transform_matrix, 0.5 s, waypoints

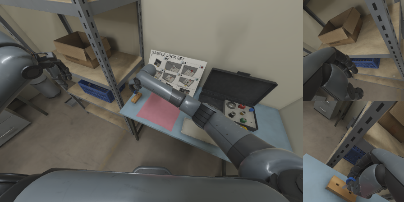R 615 140 115, 0 0 -100, 47 88 0, 1, tips 17 39 123, 24 57 124, 6 56 124, -13 41 60. L 459 403 341, -1 0 -100, -94 -34 1, 34, tips 17 -22 124, 26 -72 125, 6 -72 124, -15 -72 121. Base. Camera 125 5 645, 61 2 -79, 4 -100 0
right matrix: -0.881 0.473 0.001 0.615 0.473 0.881 -0.002 0.140 -0.002 -0.001 -1.000 0.115; gripper: 0.001; thumb: 0.017 0.039 0.123; index: 0.024 0.057 0.124; middle: 0.006 0.056 0.124; ring: -0.013 0.041 0.060
left matrix: 0.342 -0.940 -0.008 0.459 -0.940 -0.342 0.002 0.403 -0.005 0.007 -1.000 0.341; gripper: 0.034; thumb: 0.017 -0.022 0.124; index: 0.026 -0.072 0.125; middle: 0.006 -0.072 0.124; ring: -0.015 -0.072 0.121
base: 0.000 0.000 0.000

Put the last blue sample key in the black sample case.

right matrix: -0.758 0.652 -0.004 0.591 0.652 0.758 0.002 0.024 0.004 -0.001 -1.000 0.123; gripper: 0.000; thumb: 0.019 0.052 0.118; index: 0.023 0.050 0.122; middle: 0.006 0.049 0.121; ring: -0.013 0.042 0.057
left matrix: 0.342 -0.940 -0.002 0.459 -0.940 -0.342 0.004 0.402 -0.005 0.001 -1.000 0.341; index: 0.025 -0.072 0.125; middle: 0.006 -0.073 0.124
base: 0.000 0.000 -0.001
